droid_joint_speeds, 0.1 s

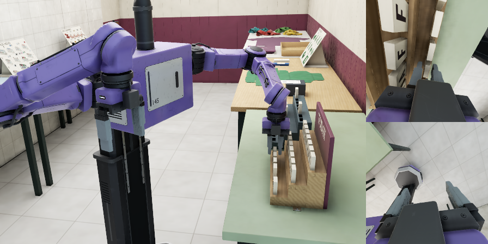R joints 79 99 131 125 -10 -149 91, 328 -408 330, 0 0 -100, 0 -100 0, 94. L joints 80 65 84 118 -73 -94 16, 430 244 66, 1 0 -100, -92 -39 0, 26. Torso joints 742. Base. Camera 908 -959 648, -56 75 -34, 81 58 -4

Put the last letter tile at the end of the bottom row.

[0.00, 0.01, 0.01, 0.01, 0.02, -0.01, 0.02, 0.00, 0.18, 0.54, 0.03, 0.28, 0.22, -0.15, -0.23, 0.73, 0.000, 0.000, 0.000, 0.00]
